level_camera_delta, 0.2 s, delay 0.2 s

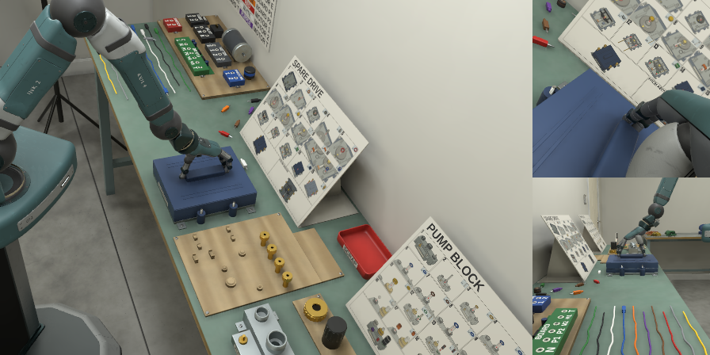R -38 1041 1154, -1 100 7, 91 -2 41, 96, tips 15 -13 122, 22 109 123, 4 108 124. Base. Camera 1109, 8 67 74, 99 -12 0

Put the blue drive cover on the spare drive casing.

R500499500500500500500t500489495i500510493m500511492 B500500500
